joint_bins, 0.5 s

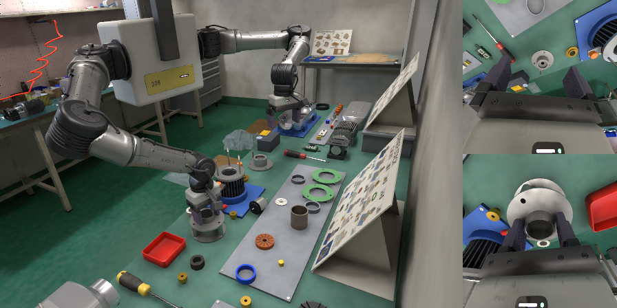R joints 79 34 -123 108 66 -57 88, 413 -162 59, 0 0 -100, -8 -100 0, 54. L joints 87 58 -104 126 79 -78 47, 401 251 232, 0 0 -100, -38 -92 0, 94. Torso joints 450. Base. Camera 1029 -589 637, -66 60 -45, 70 71 -8

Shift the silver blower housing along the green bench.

134 131 130 133 133 124 126 105 128 128 128 128 128 128 128 255 128 128 128 128
